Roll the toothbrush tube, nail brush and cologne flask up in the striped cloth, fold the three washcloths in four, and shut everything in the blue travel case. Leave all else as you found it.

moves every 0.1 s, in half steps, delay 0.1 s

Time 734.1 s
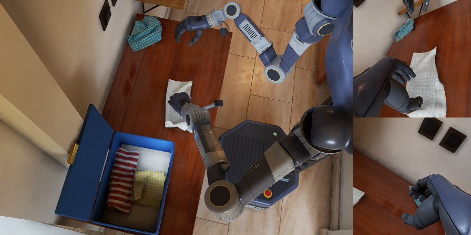C568 R507777449463591481407464507040t515519624i521574625m504575625r488575622l472577609e602771412 L507788376501600508543507410046t515484624i521423626m504422626r487422621l473420610e530713275

R484494530502498505500 L493510525495528502500
R484494530502498505500 L493508525496528500500e482504540
R482496529 L493508525496528500500e490522533
R482496529500500504500 L493510525497530503500e493532530
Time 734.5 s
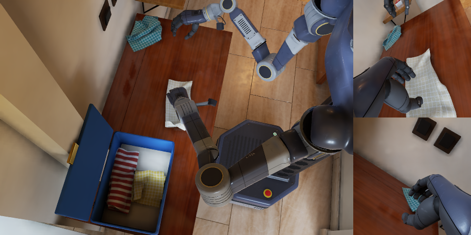C568 R503776456460590482408460505040t515519624i521574625m504575625r488575622l472577609e594769413 L504791381501600504522503403046t515484624i521423626m504422626r487422621l473420610e524708284

R482494529502498505500 L494510524497530503500
R485494528502498505500 L495508522495526502500
R493496516 L498504514497516501500
R500498504
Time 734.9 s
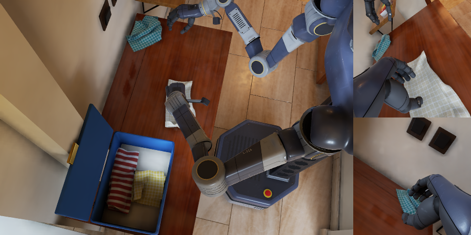C568 R499776463457589482410457504040t515519624i521574625m504575625r488575622l472577609e586767415 L502793386500600500501500400046t515484624i521423626m504422626r487422621l473420610e523715291

hold
hold
L501500498
hold
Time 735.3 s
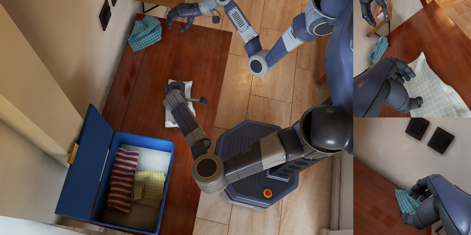C568 R498775464457588482410457504040t515519624i521574625m504575625r488575622l472577609e586766416 L502793387500600500498500400046t515484624i521423626m504422626r487422621l473420610e523715292

L502504501
L503512499
L503520497
L503522497
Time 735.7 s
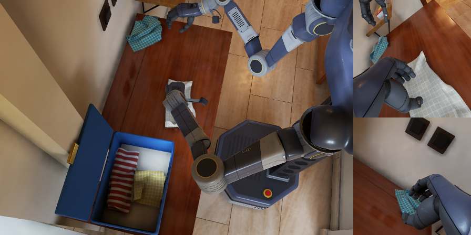C568 R498776464457588482410457504040t515519624i521574625m504575625r488575622l472577609e586766416 L502795387500600500499500400046t515484624i521423626m504422626r487422621l473420610e523717292

L503520499
L503520499
L503520499e501510507
L501520498
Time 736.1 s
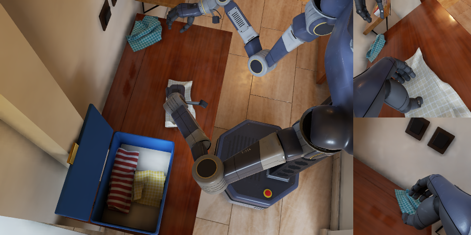C568 R498776464457588482410457504040t515519624i521574625m504575625r488575622l472577609e586766416 L502800387501600500499500400046t515484624i521423626m504422626r487422621l473420610e524720293

L503514499
L503506499
hold
hold
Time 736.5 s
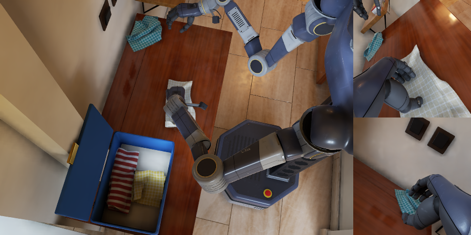C568 R498776464457588482410457504040t515519624i521574625m504575625r488575622l472577609e586766416 L503803387500600500499500400046t515484624i521423626m504422626r487422621l473420610e524722294

hold
L503500499
L503502499
L503504499
hold
Li500499500
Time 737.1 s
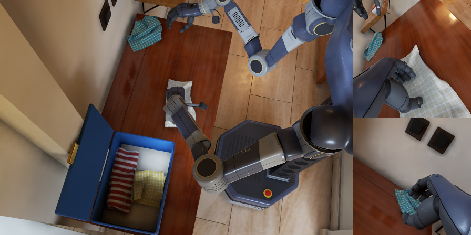C568 R498776464457588482410457504040t515519624i521574625m504575625r488575622l472577609e586766416 L503803387500600500499500400046t515484624i521423626m504423625r487422621l473420610e524722294

L501504498
hold
Li499499500
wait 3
Lt500495500i500505500m500505500r500505500l500503500
L503506499
Lt500495500i500505500m500505500r500505500
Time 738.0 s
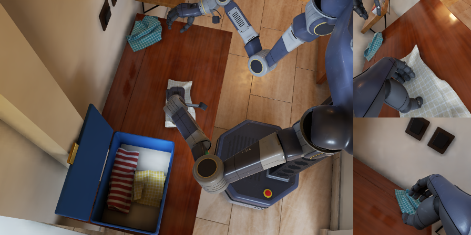C568 R498776464457588482410457504040t515519624i521574625m504575625r488575622l472577609e586766416 L502803387500600500499500400045t515484624i521423625m504423625r487423621l473421610e524722294

Lt500495500i500505500m500505500r500505500l500503500
L502504496i500505500m500505500r500505500
Lt500495500i500506500m500505500r500505500l500503500
L503504499t500495500i500506500m500505500r500505500l500503500
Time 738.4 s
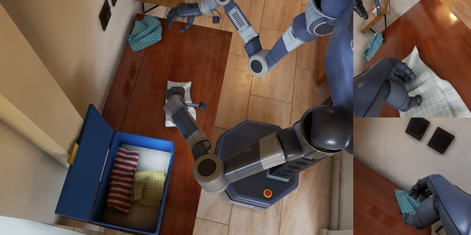C568 R498776464457588482410457504040t515519624i521574625m504575625r488575622l472577609e586766416 L502803387500600500499500400035t515480625i521429626m504430625r487430621l473425610e524722294

Lt500495500i500506500m500505500r500505500l500504500
Lt500495500i500506500m500505500r500505500
Lt500494500i500506500m500505500r500505500l500504500
Lt500494500i500506500m500505500r500505500l500505500
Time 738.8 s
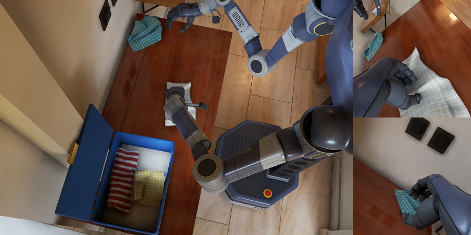C568 R498776464457588482410457504040t515519624i521574625m504575625r488575622l472577609e586766416 L502803387500600500499500400025t515475625i521435626m504436625r487436621l473429610e524722294

Lt500494500i500507500m500505500r500505500l500505500
Lt500494500i500507500m500505500r500505500l500506500
Lt500494499i500507499m500505500r500505500l500506500
Lt500493499i500508499m500505500r500505500l500506500
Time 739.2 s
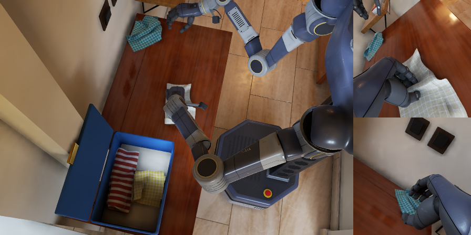C568 R498776464457588482410457504040t515519624i521574625m504575625r488575622l472577609e586766416 L502803387500600500499500400012t515469625i521442626m504442625r487442622l473435610e524722294

Lt500493500i500507499m500505500r500505500l500506500
Li500506499m500505500r500505500l500506500
Lt501498499i500506498m500506500r500505500l500506500
Lt501499499m500506500r500505500l500506499
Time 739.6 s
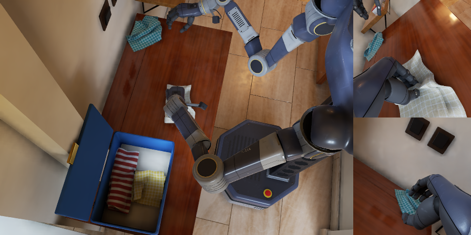C568 R498776464457588482410457504040t515519624i521574625m504575625r488575622l472577609e586766416 L502803387500600500499500400004t514466626i521448626m504447626r487448622l472442610e524722294

Lt501488497i500505498m500502499l500507499
Lt503475492i499510496m501503497
Lt504465486i498516493m501505496
Lt505464484i498518492m501508496
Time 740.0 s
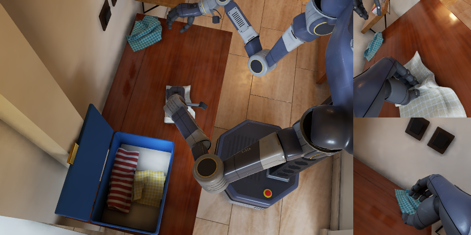C568 R498776464457588482410457504040t515519624i521574625m504575625r488575622l472577609e586766416 L502803387500600500499500400001t514465625i521449626m504449625r487453622l472450609e524722294

L503504499
hold
Lm500509495
Li499520491
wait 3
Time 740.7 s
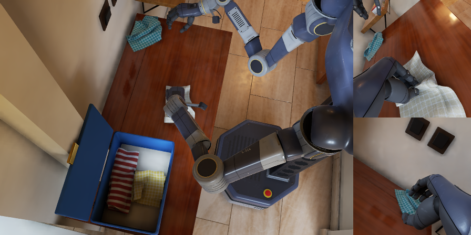C568 R498776464457588482410457504040t515519624i521574625m504575625r488575622l472577609e586766416 L502803387500600500499500400000t514463625i522448626m503448625r487453622l472451609e524722294

hold
hold
hold
L503502499
hold
L503504499
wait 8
L503496499
L503488499
L503482499
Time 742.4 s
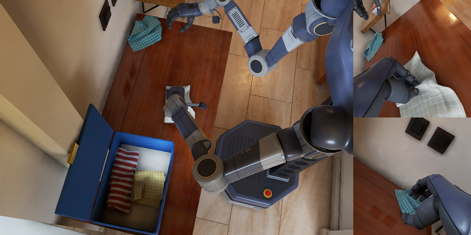C568 R498776464457588482410457504040t515519624i521574625m504575625r488575622l472577609e586766416 L502803387500600500499500400000t514463625i522448626m503448625r487453622l472451609e524722294

L503478499
L503478499
L503478499
L503472499
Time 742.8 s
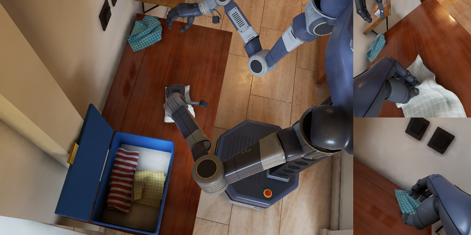C568 R498776464457588482410457504040t515519624i521574625m504575625r488575622l472577609e586766416 L502798387500600500499500400000t514463625i522448626m503448625r487453622l472451609e524720293

L502466501e494476499
L502464501
L504464500
L503464499
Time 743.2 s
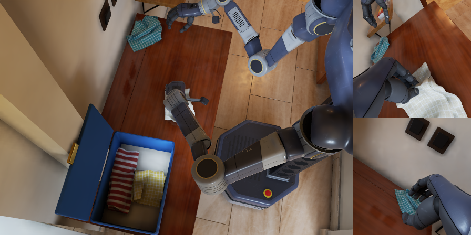C568 R498776464457588482410457504040t515519624i521574625m504575625r488575622l472577609e586766416 L503791387500600500499500400000t514463625i522448626m503448625r487453622l472451609e523715292

L500464500
L500462500
L503464499e496476500
L503464499
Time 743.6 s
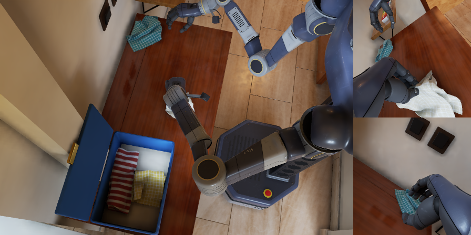C568 R498776464457588482410457504040t515519624i521574625m504575625r488575622l472577609e586766416 L502783387500600500499500400000t514463625i522448626m503448625r487453622l472451609e522711290

L503464499
L503464499
L502466501
L502478501
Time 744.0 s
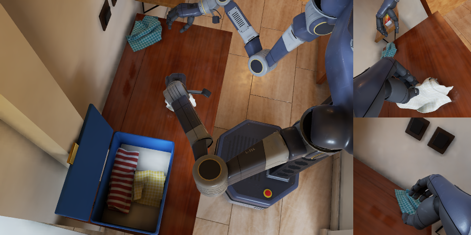C568 R498776464457588482410457504040t515519624i521574625m504575625r488575622l472577609e586766416 L502775387500600500499500400000t514463625i522448626m503448625r487453622l472451609e522705289

hold
hold
hold
hold
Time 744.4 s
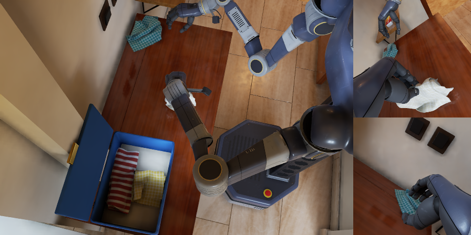C568 R498776464457588482410457504040t515519624i521574625m504575625r488575622l472577609e586766416 L502773387500600500499500400000t514463625i522448626m503448625r487453622l472451609e522704289

hold
hold
L498476486497502501500
L493452473495504502500e503466484
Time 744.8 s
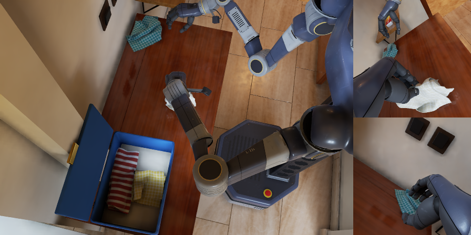C568 R498776464457588482410457504040t515519624i521574625m504575625r488575622l472577609e586766416 L502773387500600500498500400000t514463625i522448626m503448625r487453622l472451609e522704289

Re496500498 L490444469495506502500e505464485
L492446470496506500500e505474485
L492446470496504500500e507474484
L492448470495504502500e507476484
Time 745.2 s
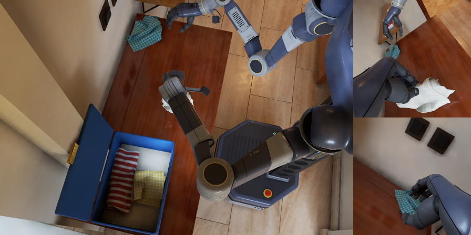C568 R498775464457588482410457504040t515519624i521574625m504575625r488575622l472577609e586766415 L500761380499600496495496400000t514463625i522448626m503448625r487453622l472451609e523697285

Re498500499 L491446472495504502500e508472488
L490450469496504500500e507474490
L486460458495506502500e512478483
L480470447494504504500
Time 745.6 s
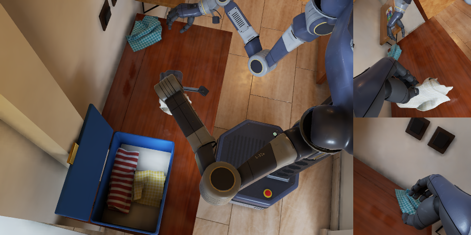C568 R498776464457588482410457504040t515519624i521574625m504575625r488575622l472577609e586766415 L497750373498600493491493401000t514463625i522449626m503448625r487453622l472451609e525691281

L479476444493504501500
L477476444493504501500
L477476444494504504500e514486480
L479478444494504504500
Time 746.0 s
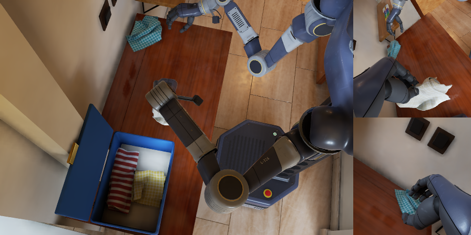C568 R498775464457588482410457504040t515519624i521574625m504575625r488575622l472577609e585767415 L491744360495599488488488401000t514463625i522449626m503448625r487453622l472451609e528688276

L480478443492504503500
L480478443492504503500
L480486443e510492487
L483496442497502501500e515496481
